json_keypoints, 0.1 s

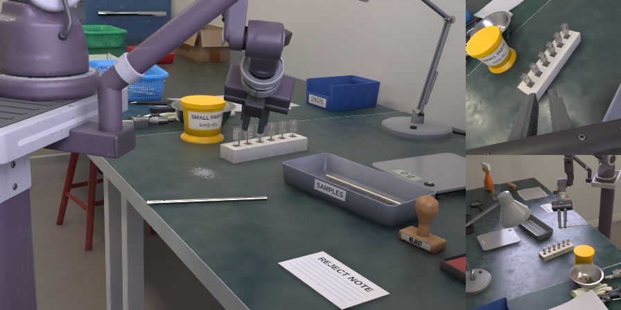R 543 -144 96, 69 24 -69, 18 -97 -16, 18. Camera -510 -431 373, 91 28 -30, 31 -95 4
{"arm": {"points": [460.6, -172.6, 177.8, 539.7, -125.8, 98.5, 546.5, -162.4, 92.6]}}

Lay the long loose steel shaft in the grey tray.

{"arm": {"points": [445.7, -157.2, 181.2, 526.1, -123.9, 96.5, 525.9, -161.1, 90.1]}}
